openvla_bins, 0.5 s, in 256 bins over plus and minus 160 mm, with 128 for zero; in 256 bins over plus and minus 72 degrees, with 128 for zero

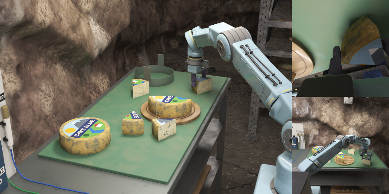R 202 -56 1795, 0 92 40, 61 -32 73, 72. Camera 733, -1 -91 -40

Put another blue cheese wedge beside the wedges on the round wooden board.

128 129 128 128 128 128 222
